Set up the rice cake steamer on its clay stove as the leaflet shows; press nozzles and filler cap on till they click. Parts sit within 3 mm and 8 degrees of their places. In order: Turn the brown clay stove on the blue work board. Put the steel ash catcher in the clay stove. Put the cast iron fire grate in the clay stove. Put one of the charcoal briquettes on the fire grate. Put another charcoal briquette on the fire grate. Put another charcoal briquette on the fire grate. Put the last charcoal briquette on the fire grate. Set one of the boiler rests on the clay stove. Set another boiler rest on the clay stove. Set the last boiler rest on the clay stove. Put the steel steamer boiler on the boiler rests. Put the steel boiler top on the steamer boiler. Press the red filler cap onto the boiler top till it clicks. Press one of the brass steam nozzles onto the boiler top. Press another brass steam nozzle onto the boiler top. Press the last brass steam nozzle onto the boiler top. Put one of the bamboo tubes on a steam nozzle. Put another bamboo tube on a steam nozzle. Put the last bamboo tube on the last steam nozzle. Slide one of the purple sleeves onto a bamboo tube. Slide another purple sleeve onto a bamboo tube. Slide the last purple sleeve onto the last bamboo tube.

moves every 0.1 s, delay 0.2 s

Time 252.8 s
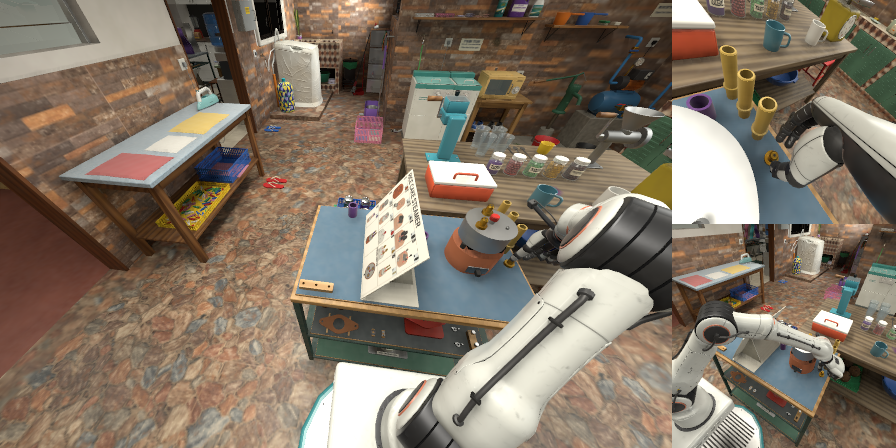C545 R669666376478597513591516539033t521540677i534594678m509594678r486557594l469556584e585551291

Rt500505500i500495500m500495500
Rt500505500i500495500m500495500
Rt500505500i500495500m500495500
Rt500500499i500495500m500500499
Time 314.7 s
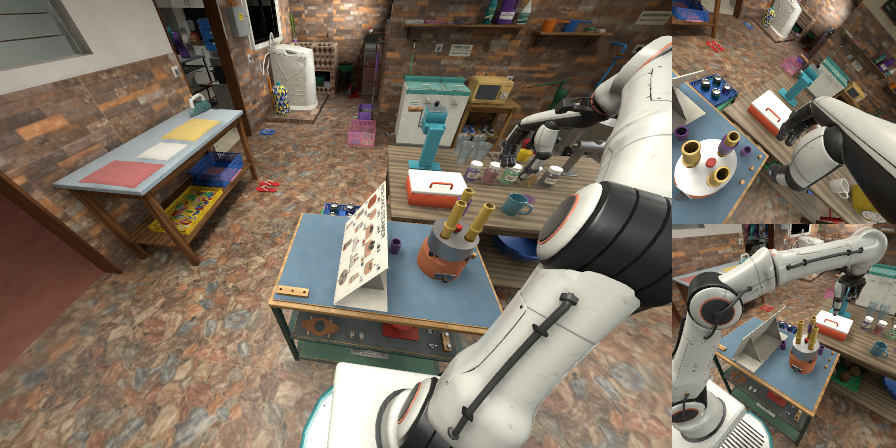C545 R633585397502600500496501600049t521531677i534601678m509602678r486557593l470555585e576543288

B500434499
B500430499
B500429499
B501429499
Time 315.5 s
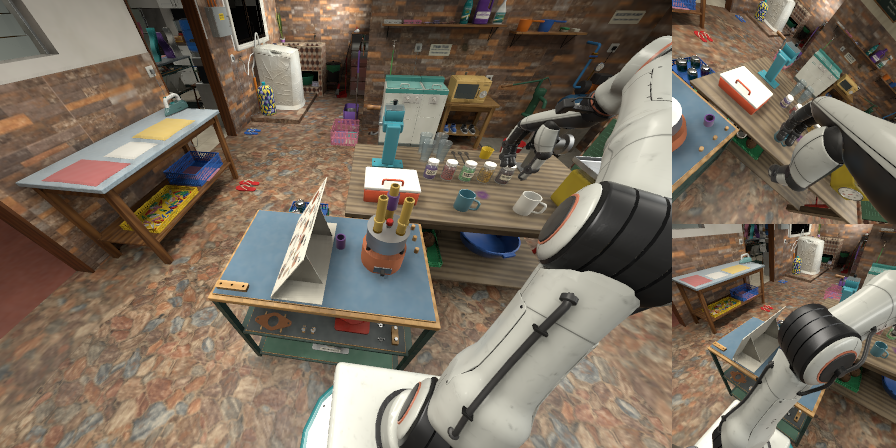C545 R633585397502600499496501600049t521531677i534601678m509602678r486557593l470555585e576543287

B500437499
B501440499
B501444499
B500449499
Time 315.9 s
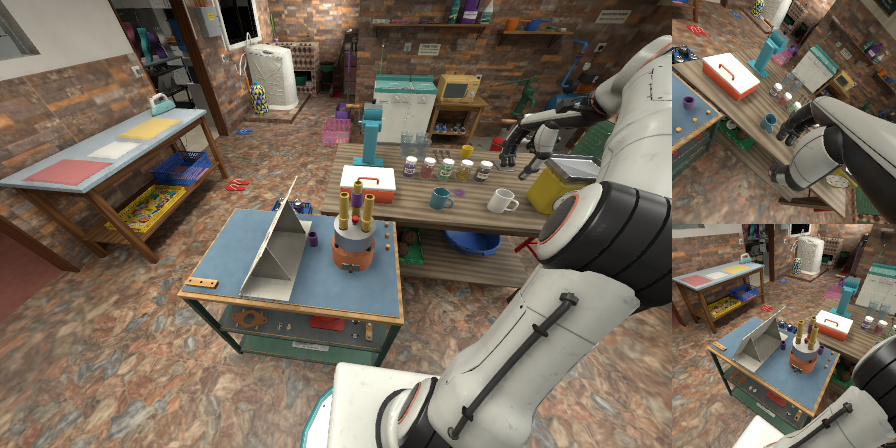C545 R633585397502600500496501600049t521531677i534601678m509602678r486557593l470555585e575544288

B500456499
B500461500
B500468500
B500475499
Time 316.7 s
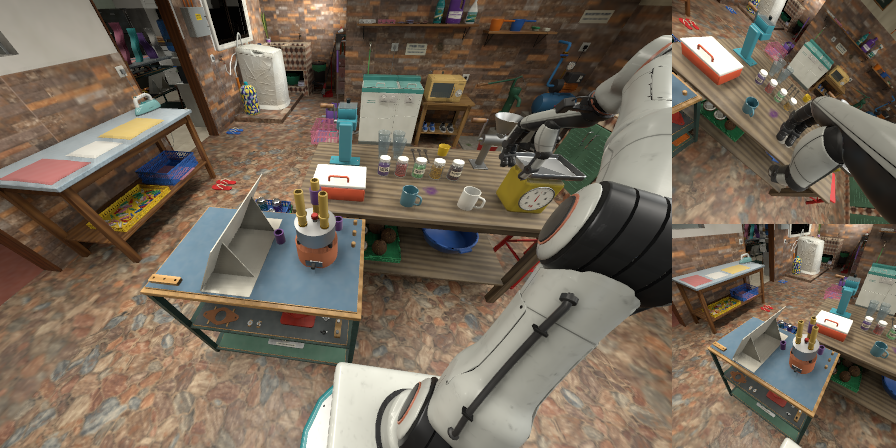C545 R633585397502600500496501600049t521531677i534601678m509602678r486557593l470555585e572544288

hold
hold
hold
B500498502
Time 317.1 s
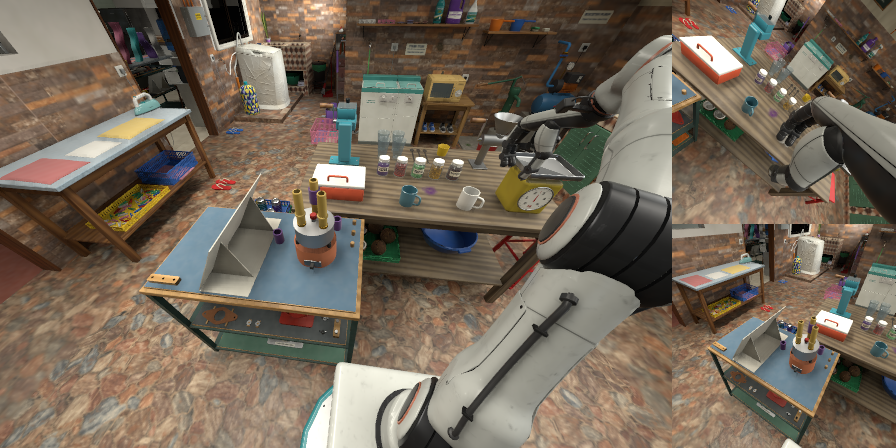C545 R633585397502600500496501600049t521531677i534601678m509602678r486557593l470555585e572544288

B501495507
B503491514
B504486521
B505481527
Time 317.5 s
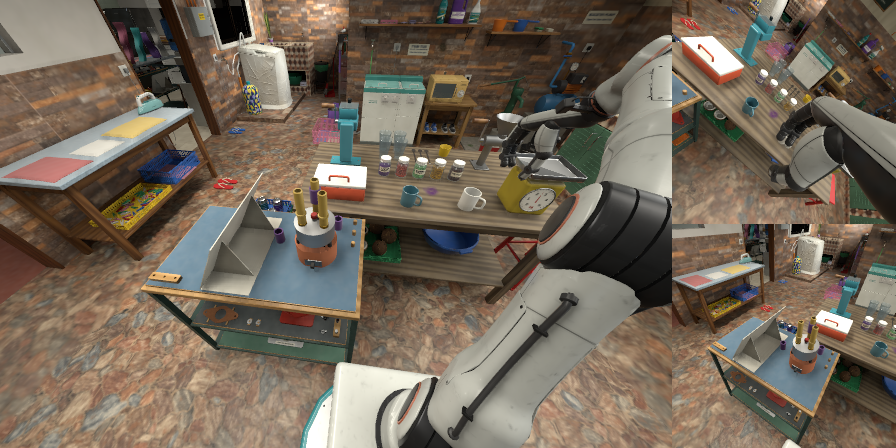C545 R633585397502600500496500600049t521531677i534601678m509602678r486557593l470555585e572543288

B506476533
B508472540
B510468546
B511465551
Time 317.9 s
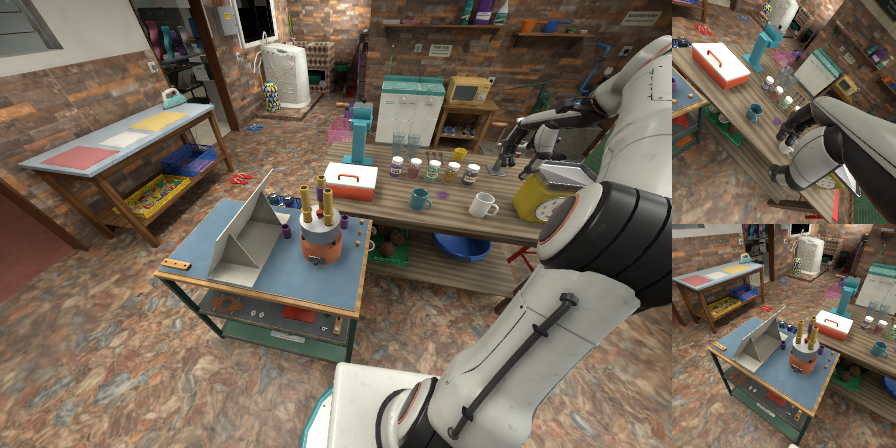C545 R633585397502600500496500600049t521531677i534601678m509602678r486557593l470555585e572543288

B511462556
B512458561
B514454566
B515452569
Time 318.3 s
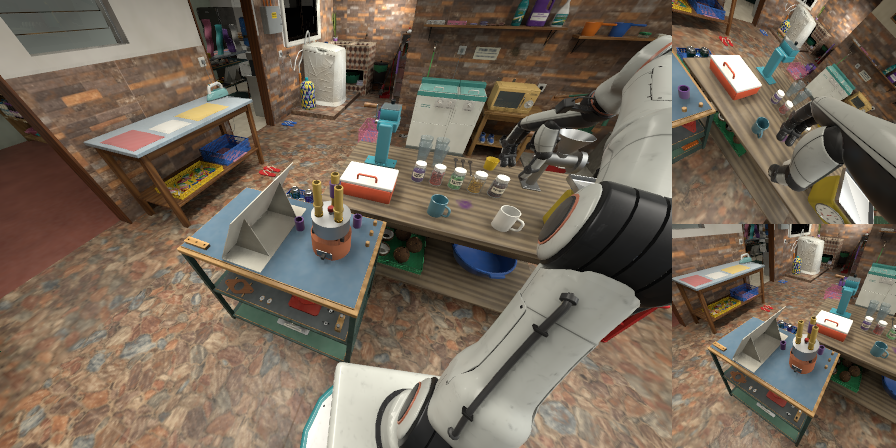C545 R633585397502600500496500600049t521531677i534601678m509602678r486557593l470555585e571543287

B516450573
B517448576
B518446578
B518444582
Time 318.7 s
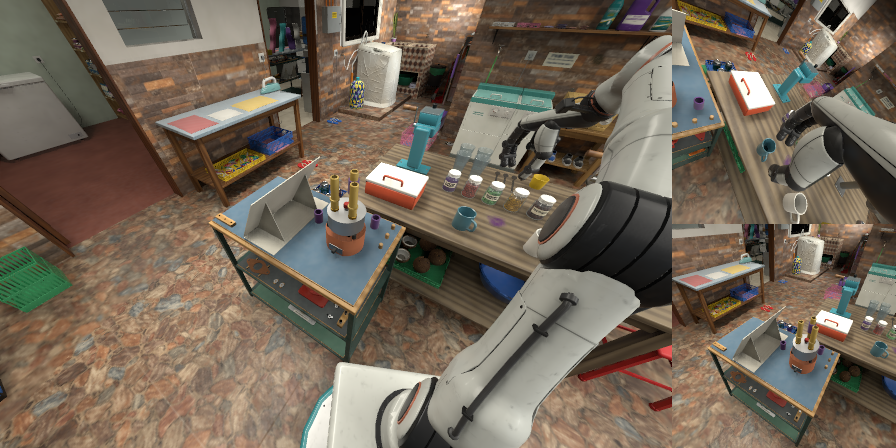C545 R633585397502600500496501600049t521531677i534601678m509602678r486557593l470555585e571543287

B518444582
B519444583
B519443583
B519442585
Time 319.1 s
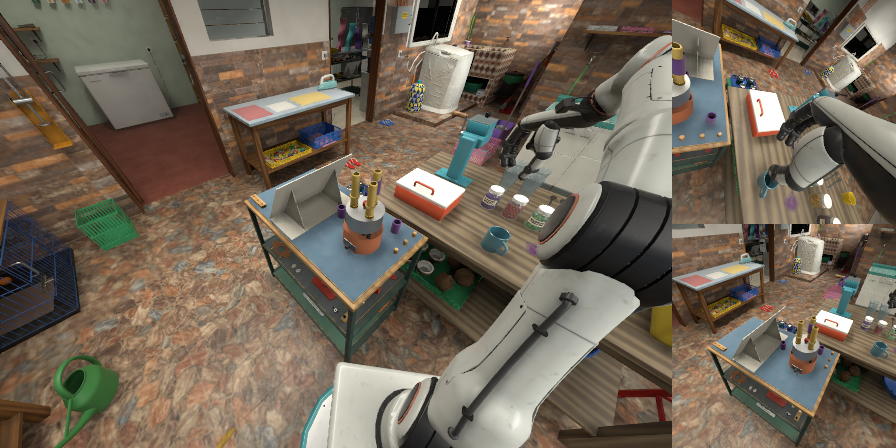C545 R633585397502600500496501600049t521531677i534601678m509602678r486557593l470555585e570544287

B519442585
B518444582
B518445580
B518446579
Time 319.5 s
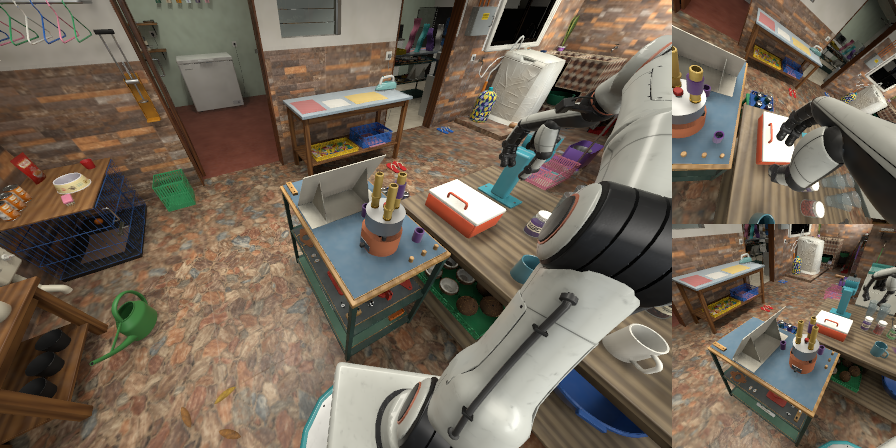C545 R633585397502600499496501600049t521531677i534601678m509602678r486557593l470555585e572544288

B517449576
B516450573
B515452570
B514455566
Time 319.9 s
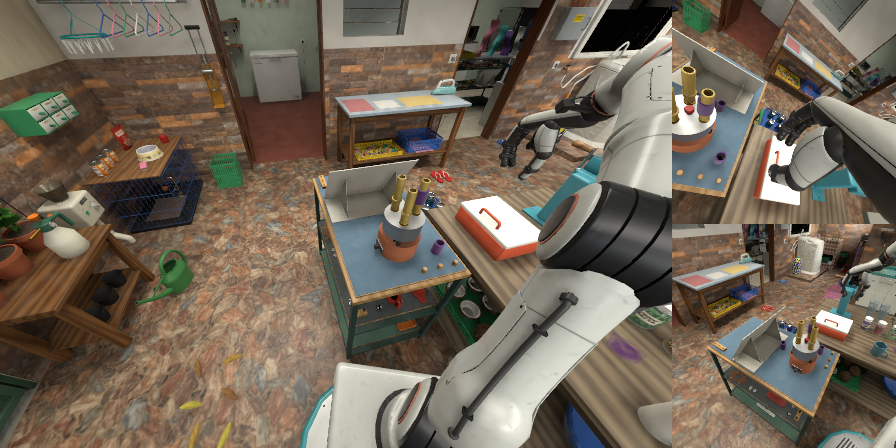C545 R633585397502600499496501600049t521531677i534601678m509602678r486557593l470555585e572544288

B512459560
B511461556
B511464551
B510468546
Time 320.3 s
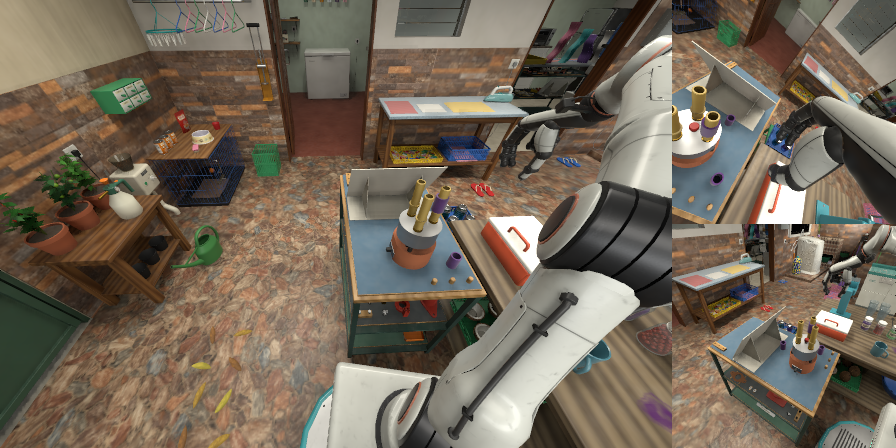C545 R633585397502600499496501600049t521531677i534601678m509602678r486557593l470555585e572544288

B508474539
B506478533
B505482527
B503486520
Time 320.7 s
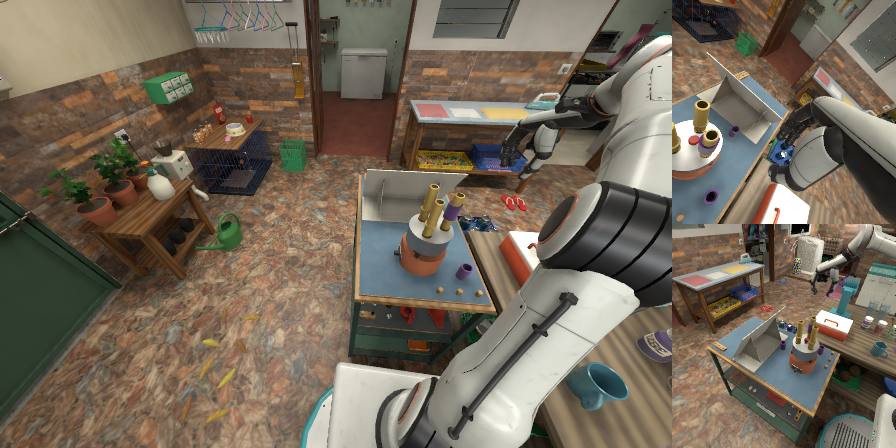C545 R633585397502600499496501600049t521531677i534601678m509602678r486557593l470555585e571544288

B502490513
B501495507
hold
hold
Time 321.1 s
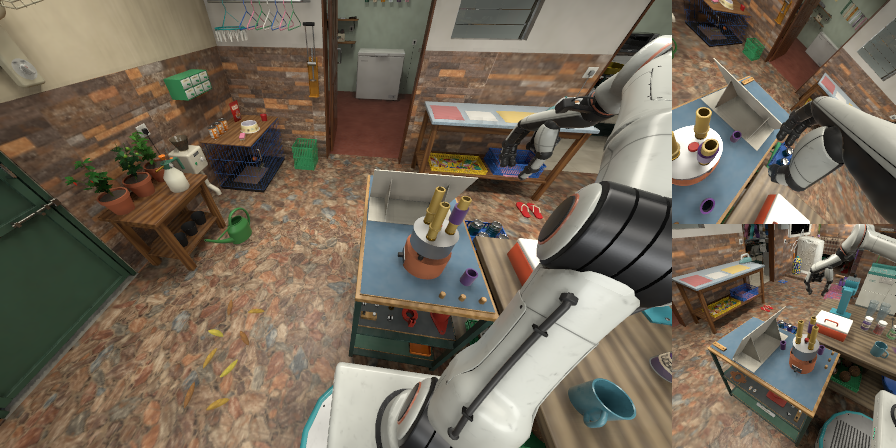C545 R633585397502600499496501600049t521531677i534601678m509602678r486557594l470555585e572543288

hold
hold
R497493501501497499500t500497500i500503501m500503500
R494490503502494498500t500492500i500509501m500508500
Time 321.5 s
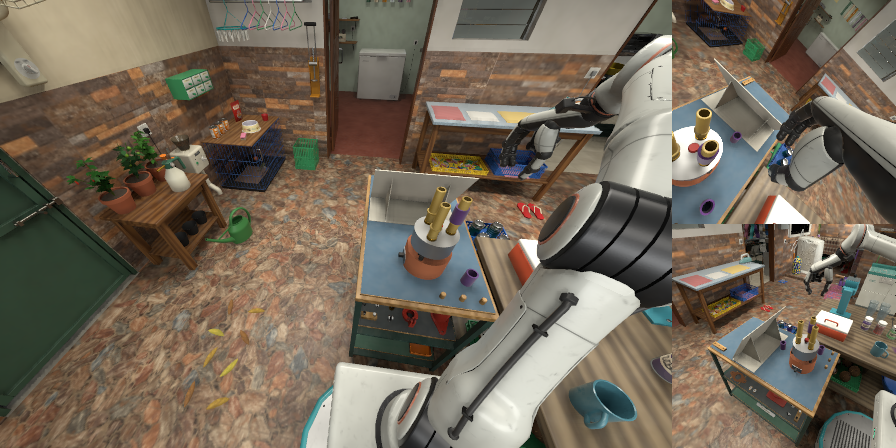C545 R633585397502600500496501600049t521531677i534601678m509602678r486557593l470555585e572543288

R490503507503490497500t500492500i500509500
R487523511504485496500
R486537513505483496500
R485543513506482496500
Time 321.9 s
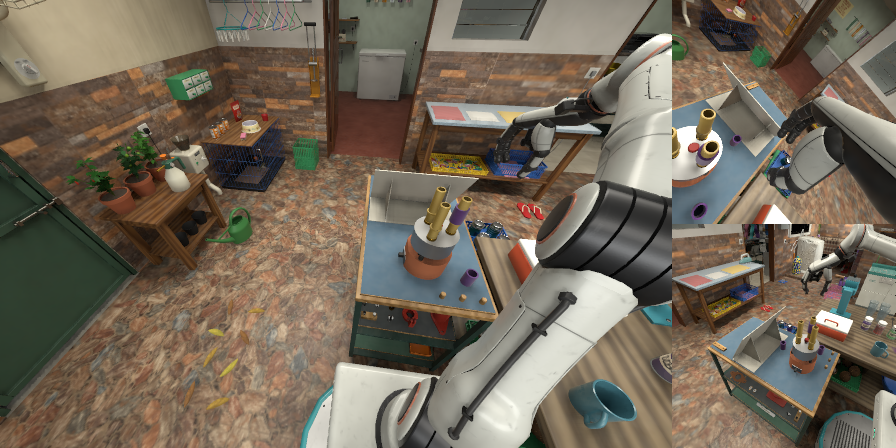C545 R630588400506600504481497598065t521524677i534610678m509610678r486557594l470555585e572544289

R485547512506483497500
R486549512506483497500
R486551512507482498500
R486551512507482498500
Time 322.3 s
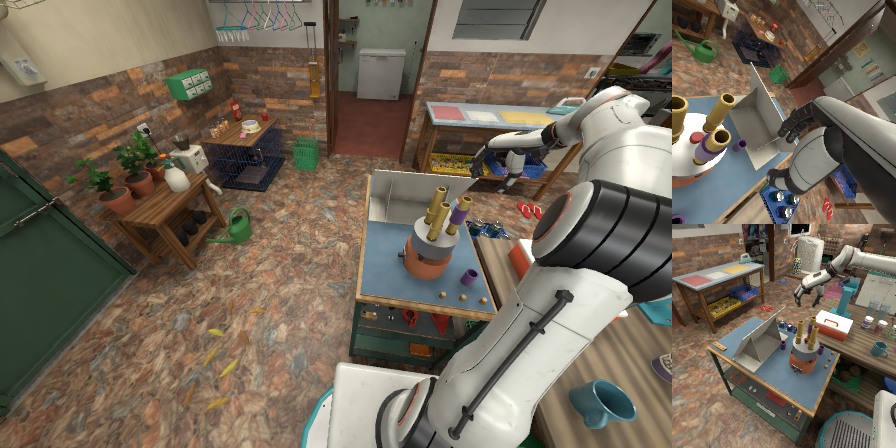C545 R624608407510598515456491589066t521523677i534610678m509610678r486557594l470555585e572544290

R487552512507483499500
R487551513507483499500
R488550513507483499500
R487551513507484500500
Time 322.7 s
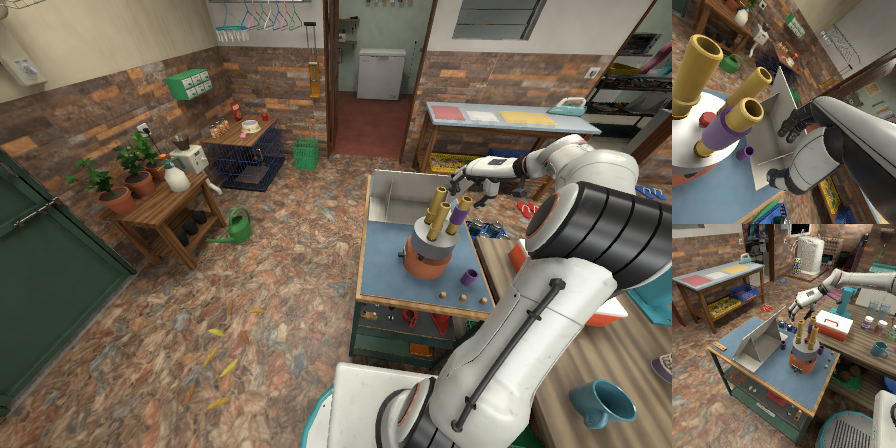C545 R618633415507596528431484570066t521523677i534610678m509610678r486557594l470555585e577550297

R488550513507485501500
R489550514506486501500
R490550515505488501500
R492547515504490501500
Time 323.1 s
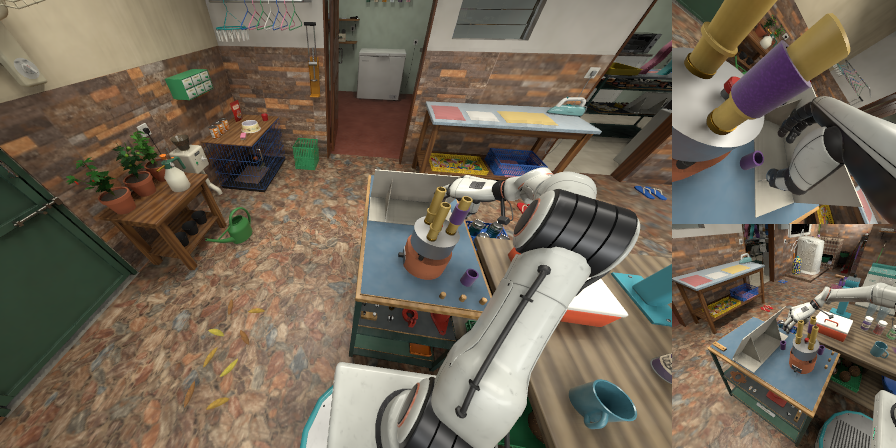C545 R612655422499593538417478551066t521523677i534610678m509610678r486557594l470555585e584561307

R495536512503494500500
R497525509502497500500
R498512504
hold
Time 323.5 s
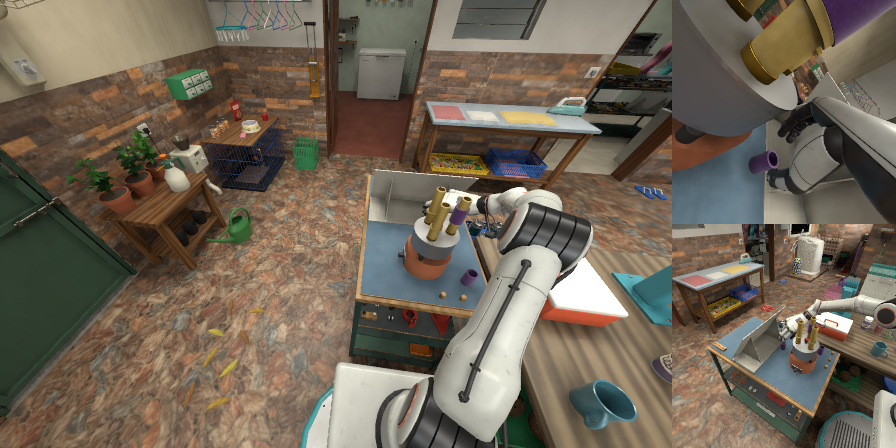C545 R610669427495591540413476543066t521523677i534610678m509610678r486557594l470555585e589574316

hold
hold
hold
R500509505501500500500t500508500i500495500m500494500
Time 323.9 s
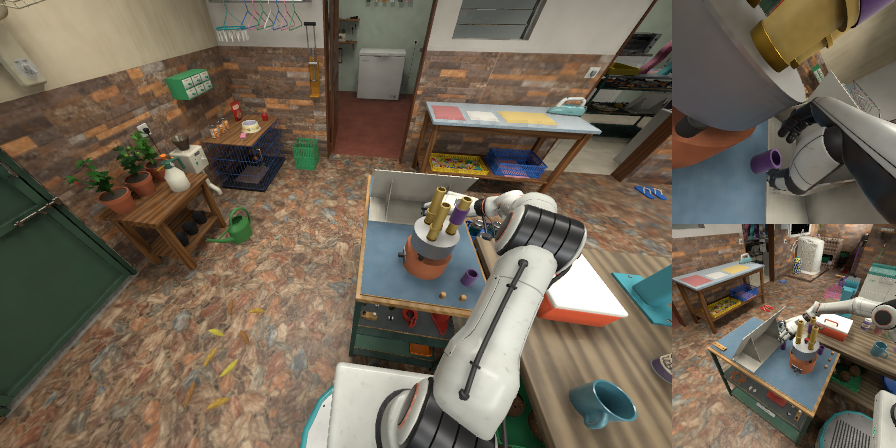C545 R610670427495591541413476543066t521523677i534610678m509610678r486557594l470555585e589574316

R501518509
R500523510t500507500i500495500m500494500
R499519509501500499500t500505500i500495500m500494500
R499511505t500504500i500495500m500494500
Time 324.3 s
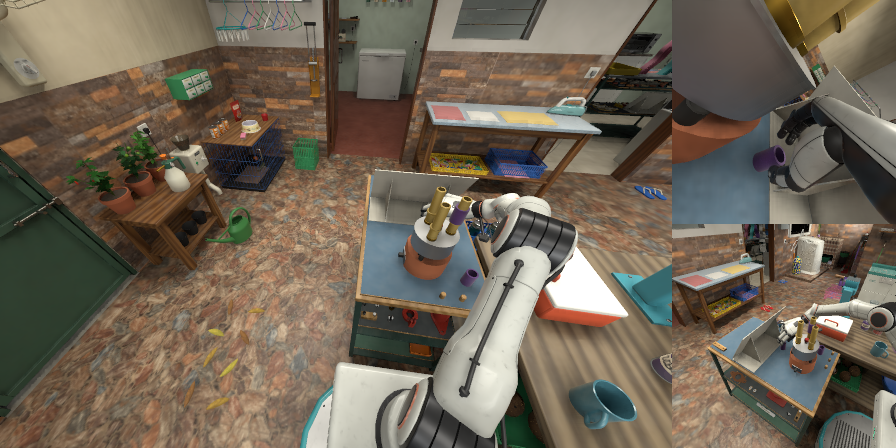C545 R611677431495591541413476543053t521531677i534605678m509604678r486557594l470555585e590580319

Rt500504500i500495500m500494500
R500498499t500504500i500495500m500494500
Rt500505500i500495500m500494500
Rt500500499i500495500m500499499
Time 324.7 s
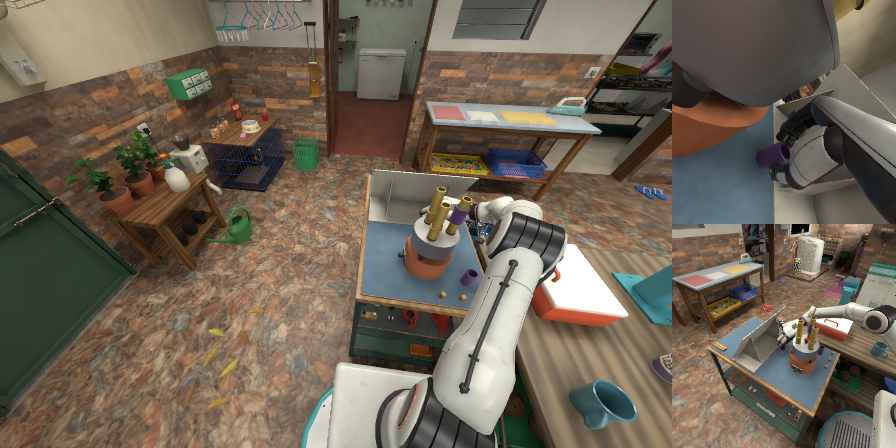C545 R611680432496591542413476543040t521535677i534598678m509596679r486557594l470555585e591582320

Ri500495500
Ri500495500
Ri500499500
Rt500507499i499498499m500497499r500500499l500500499
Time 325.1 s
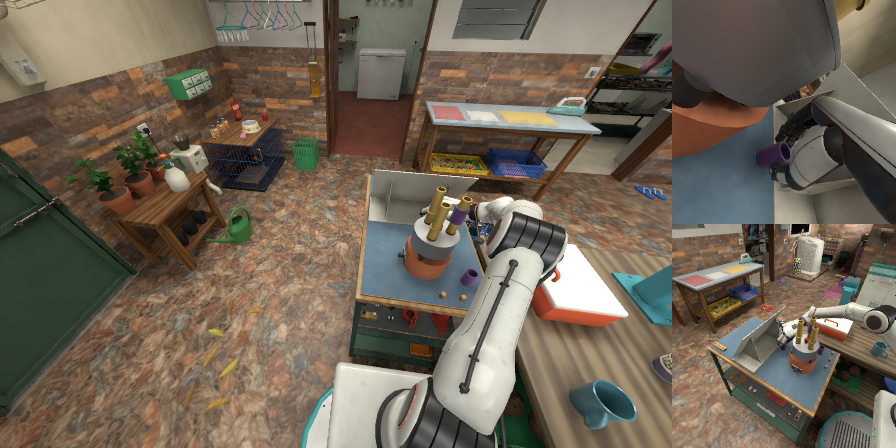C545 R611680432496591542413476543039t521534676i534593678m509596678r486557594l470555585e590582320

Rt501512498i499496498m500494498r500500496l500500496
Rt501516497i499493498m500493498l501501496
Rt501512498i499495499m500495499r500500496l501501496
R499497499t501509498m500496499r500500496l501501496
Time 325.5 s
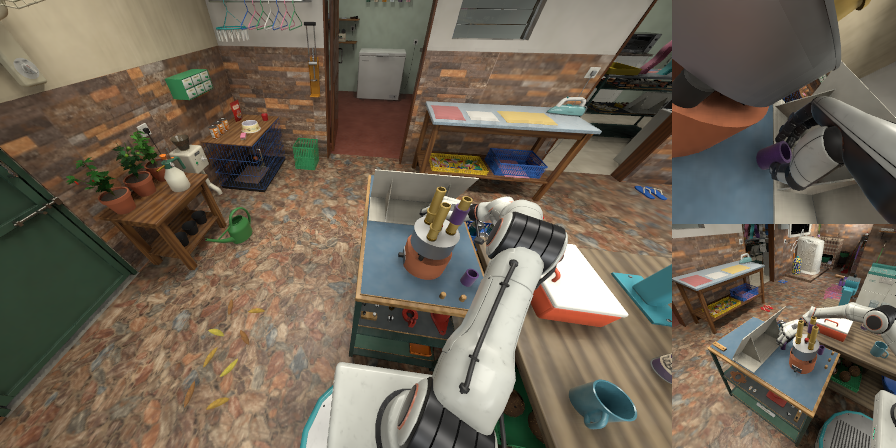C545 R611680432496591542413476543036t521536676i534593678m509594677r486557590l470555581e590582320

R500488496r500501496
R500477492r500501496l500501497
R501463491t500510498r500501496l500501497
R500454494t500509499r499501496l500501497
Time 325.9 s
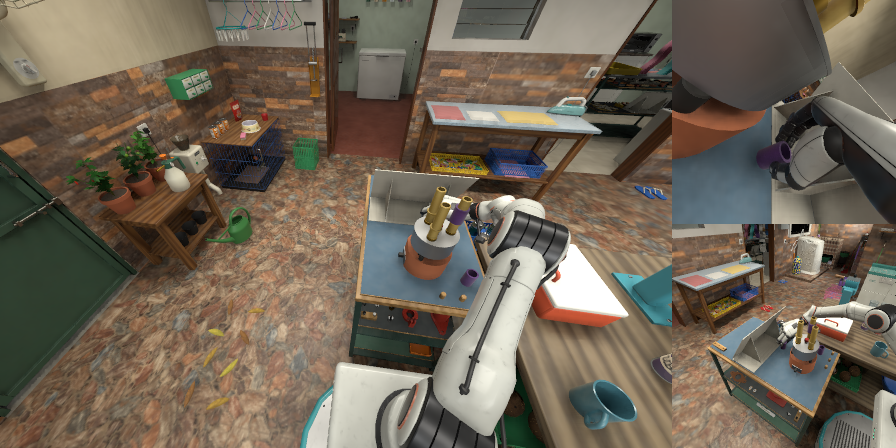C545 R611675431496591542413476543036t522536676i533593678m509594678r486558585l470557577e590579318

R500448497t500511498m500495498r499501497l500501497
R499446499t501512497i500494498m500494498r499501497
R499447499t501514497i499493498r500502498l500501498
R498446498l500501499
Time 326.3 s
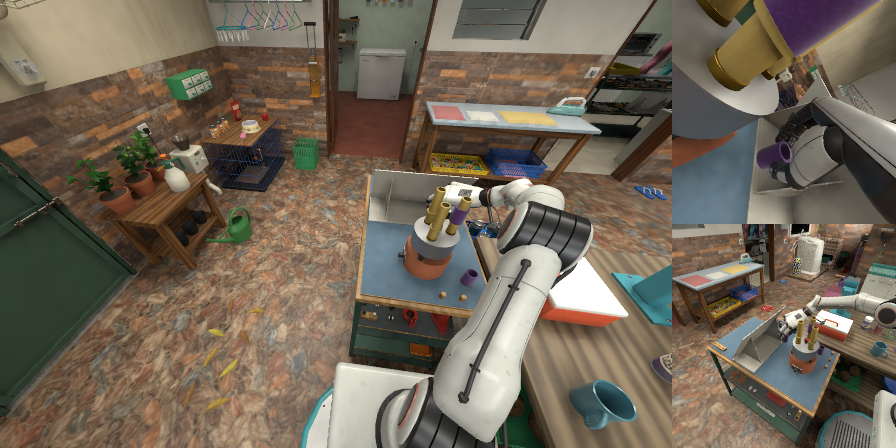C545 R611654429496591542413476543036t521536676i534593678m509594677r486559581l469558573e587569313

R498446495i499494499r500502499
R496446493
R495447490
R493448488
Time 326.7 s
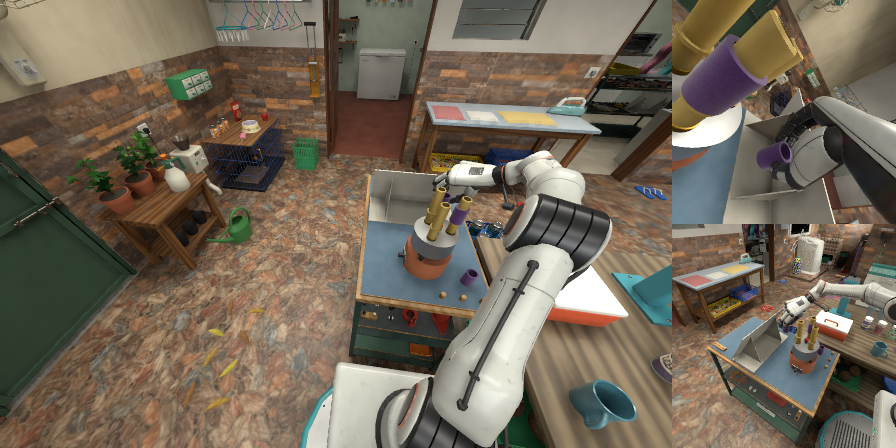C545 R610631427496591542413476543035t522537676i534593678m509594677r486561579l469559572e583562308

R491449484
R489451480
R488454476
R486456472
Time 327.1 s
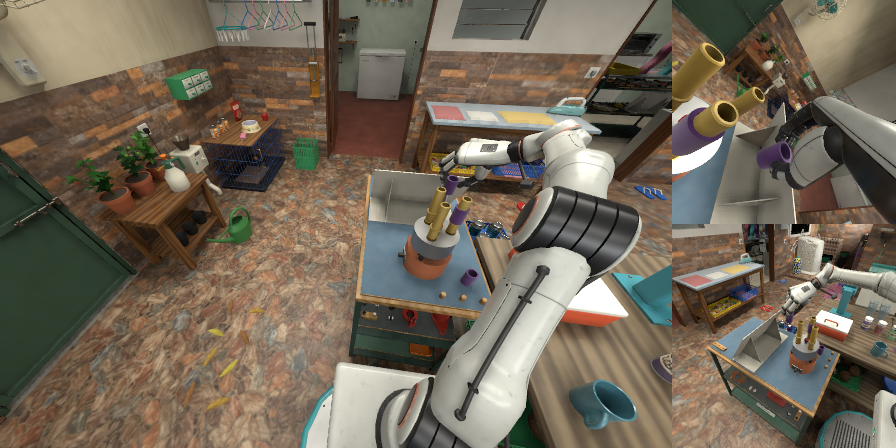C545 R606607419496591542413476543035t522537676i534593678m509594677r486561579l469559572e578553301

R483460469499501501500
R481464465
R480469462
R478471459
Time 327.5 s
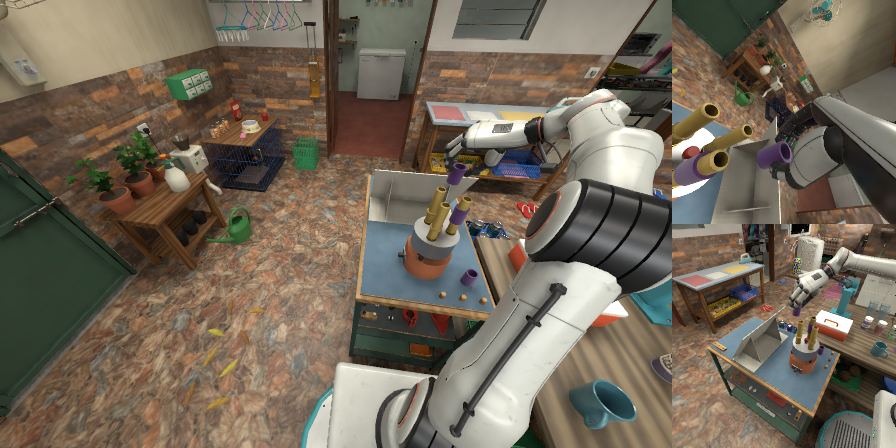C545 R598590406496591542413476544035t522537676i534593678m509594677r486561579l469559572e570543289

R477476457
R476483456
R479501460
R483518467
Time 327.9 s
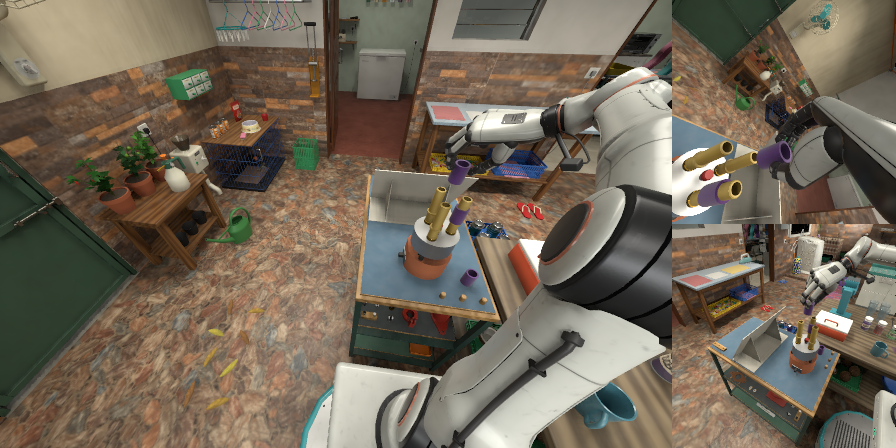C545 R590581390497590543413476544035t522537676i534593678m509594677r486561579l469559572e558535273

R490526480
R496524492
R499516498t500511498i499495499m500495499
Rt500509498i499496499m500496499
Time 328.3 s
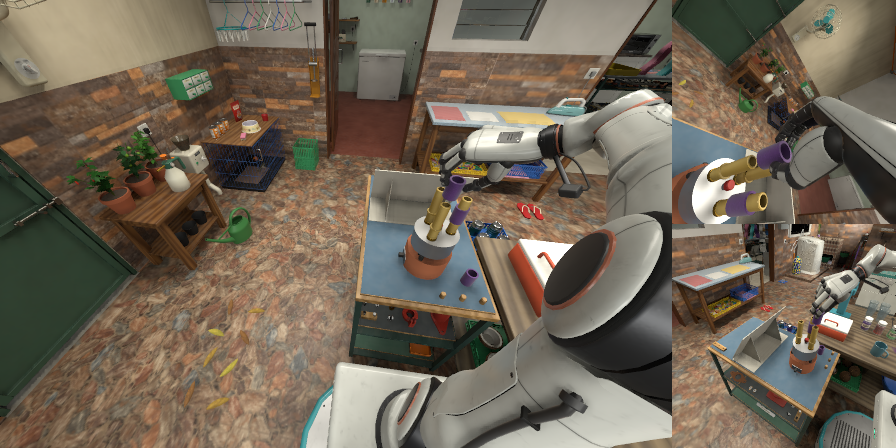C545 R585591381496591542413476544035t522537676i534593678m509594677r486561579l469559572e552533265

Rt500510498i499495499m500495499
Rt500509498m500496499
hold
Ri500496499
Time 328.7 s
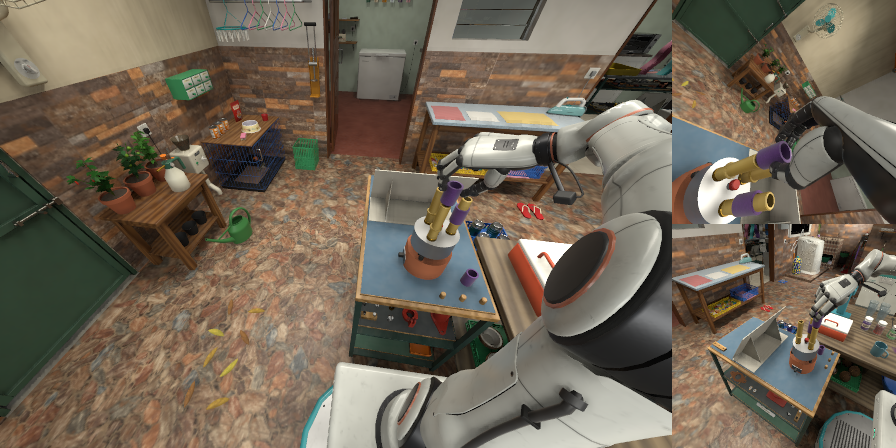C545 R585592381496591542413476544036t521536676i534593678m509594678r486561579l469559572e552533265

R500500500
hold
R500500500
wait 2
R500500499
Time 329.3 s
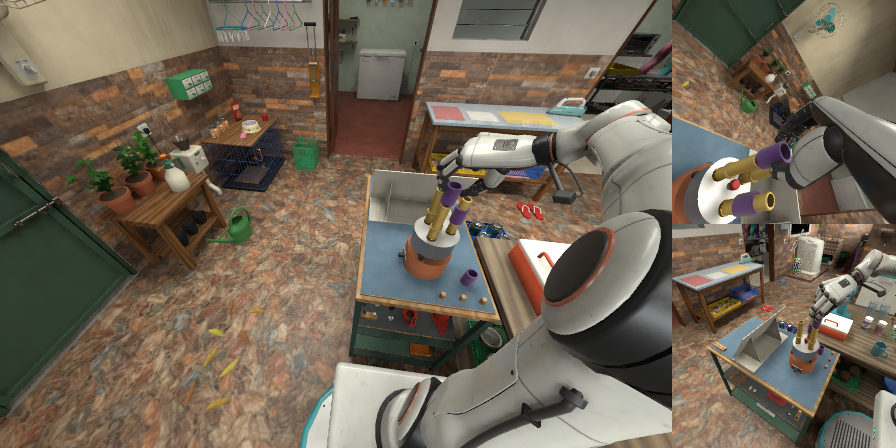C545 R585592381496591541413476544036t521536676i534593678m509595678r486561579l469559572e552533266

R499502500498500499500
R499504501497500499500
R499505501497500499500
R499505500
R499504499499500500500
R500504499
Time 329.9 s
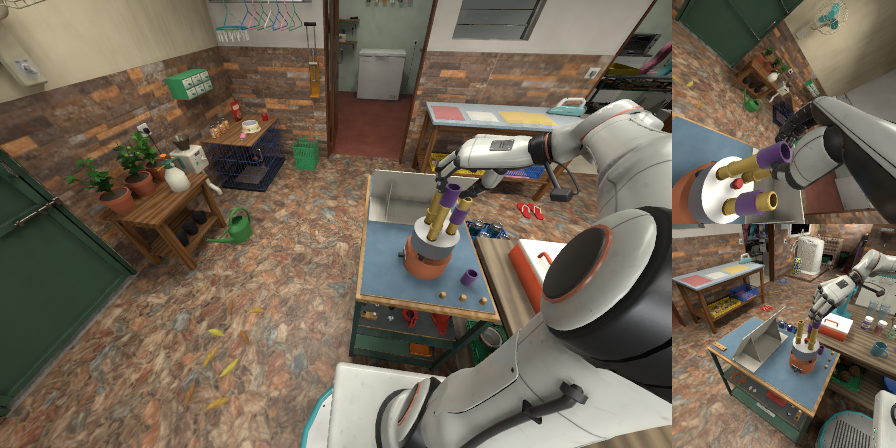C545 R585594381497593538413479545036t521536676i534593678m509595678r486561579l469559572e553533267

R500505499
R500505499
hold
R500500499
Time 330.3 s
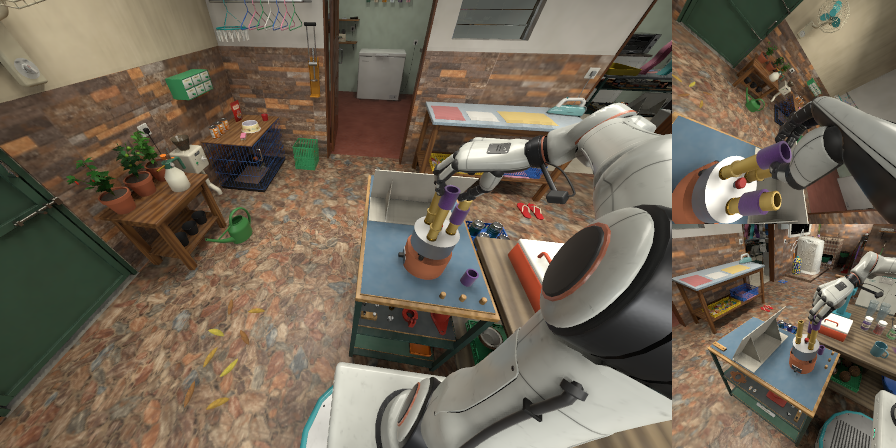C545 R585596381497593537413479545036t521536676i534593678m509595678r486561579l469559572e553534267

hold
hold
R500507499
R500516499
R500520500
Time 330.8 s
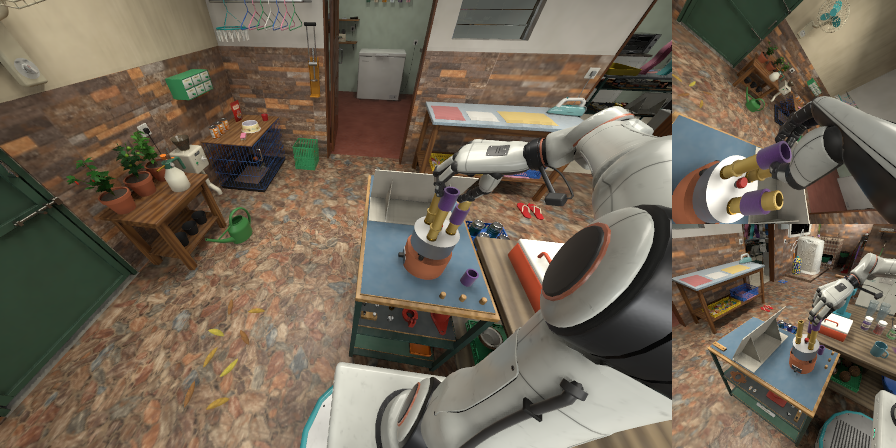C545 R585598381497593537413479545036t521536676i534593678m509595678r486561579l469559572e553534267

R499519499t501509498m499495498
R499520499
R500520499
R500520499
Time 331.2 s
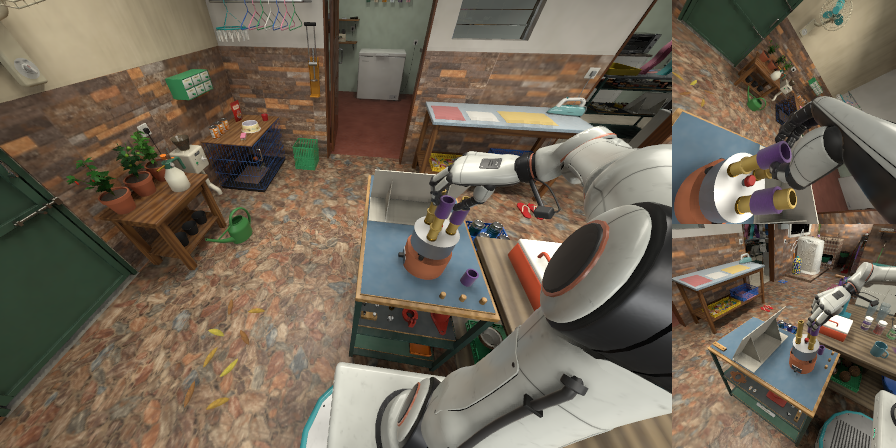C545 R584607381497593537413479545036t522536676i534593678m508594678r486561579l469559572e554534268

R500519499
R500517499
R500515499
R500508499
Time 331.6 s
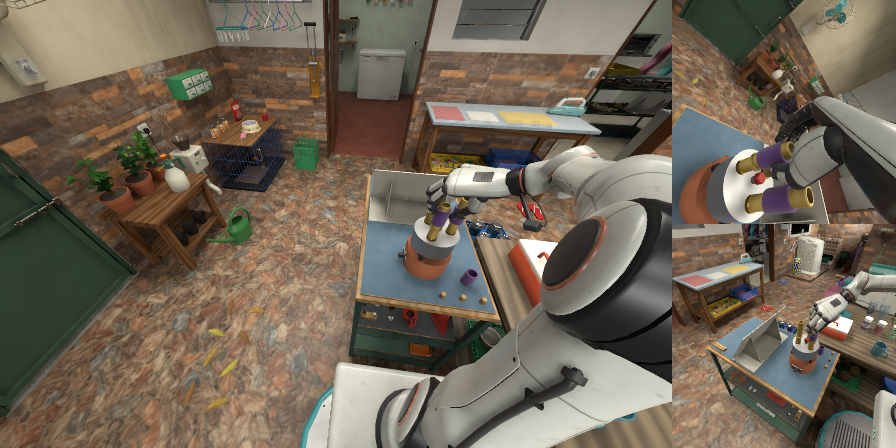C545 R585616381497593537413479545036t522536676i534593678m508594677r486561579l469559572e556534270

hold
hold
hold
hold
R499500499t500505499i499498499m500498499
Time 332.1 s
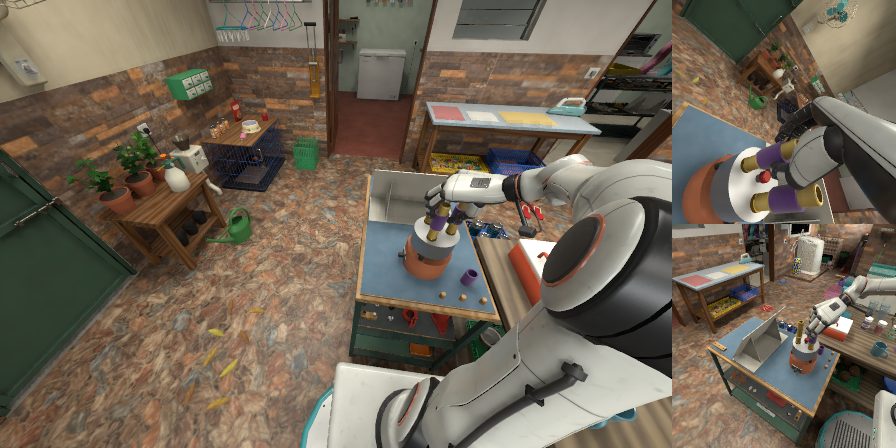C545 R585618381497593537413479545037t521536676i534593678m508594677r486561579l469559572e556534270

Rt500499500i500499500m500499500
R500500499i500501500m500501500
Rt500499500i500502500m500502500
Rt500498500i500503500m500503500
R500497500t500497500i500503500m500503500
R500487500t500492500i500510500m500508500r500500504l501498504
R500475500t500489500i500514500m500512500r500498505l500498504
R500462499t500492500r500497510l501497508
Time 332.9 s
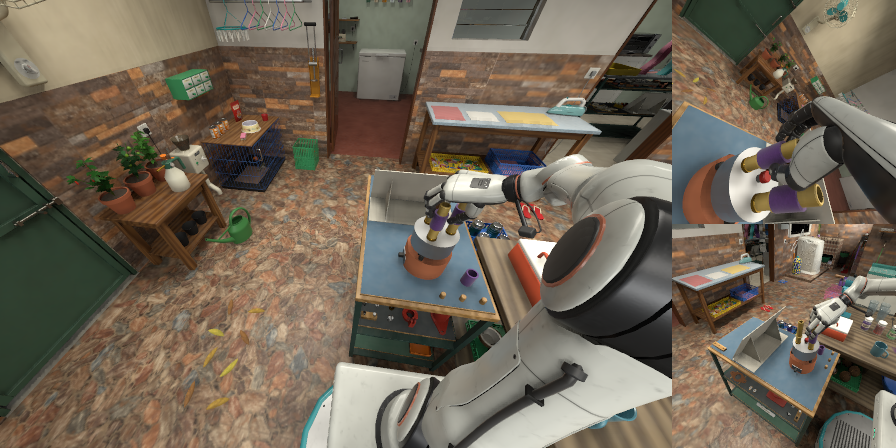C545 R585616381497593537413479545047t521531676i534599678m508600678r486561581l469559573e555534270

R501453498499500500500l500499505
R504455493498502500500r500500505l501500504
R509464487497506500500m501501500r500500503l501500502
R517488476494511500500r500500503l501500502
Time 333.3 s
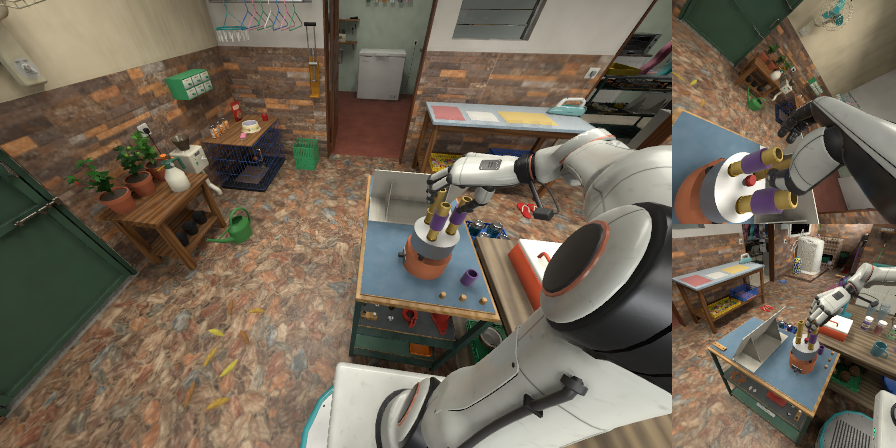C545 R585600381497593537413479545065t521523676i534610678m508609678r486558590l469556580e553533267

R522513468492514500500l500500502
R526529468491515501500r500499502l500500502
R528533472491515501500
R531535479491516501500l501499501
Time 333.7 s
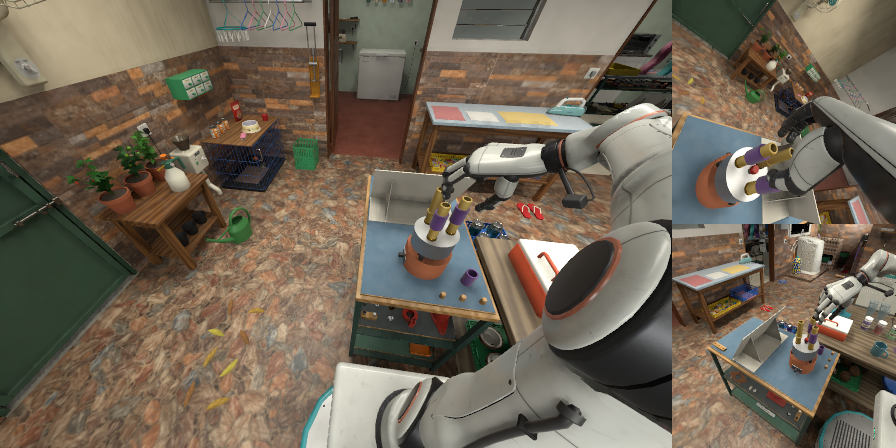C545 R595600368503596526424485564066t521523676i534610678m509610678r486557593l469556583e549533261

R534535488491516501500
R537535498491516502500
R539535505492515502500
R537537510493513502500
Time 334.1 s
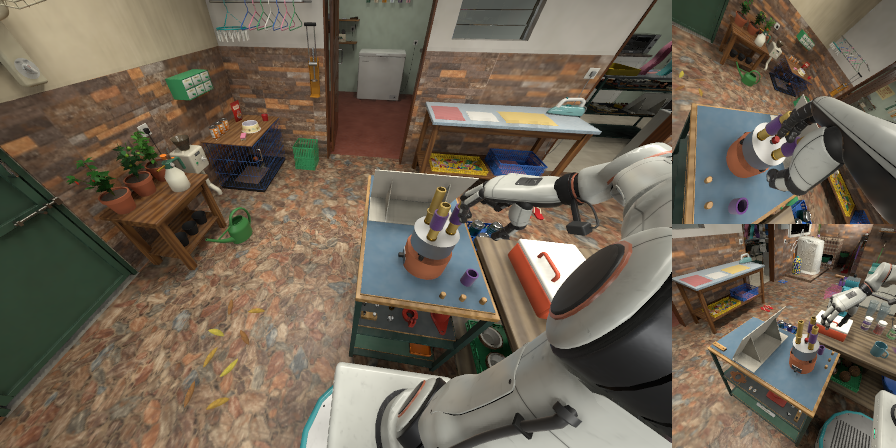C545 R609616362503599513442492581066t521523676i534610678m509610678r486557594l470555584e554533264

R533540511494512501500
R526545510496510500500
R519548507498507500500
R512550505499505500500
